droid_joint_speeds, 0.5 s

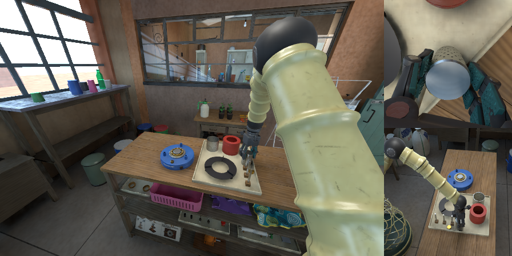R joints 137 2 -24 96 21 -45 -35, 754 -454 918, 1 -1 -100, 0 -100 1, 57. Torso joints 555. Camera 141 -13 1435, 89 -12 -44, -13 -99 0

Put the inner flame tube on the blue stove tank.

[0.05, -0.04, -0.04, -0.02, 0.02, -0.09, -0.01, 0.58, -0.001]
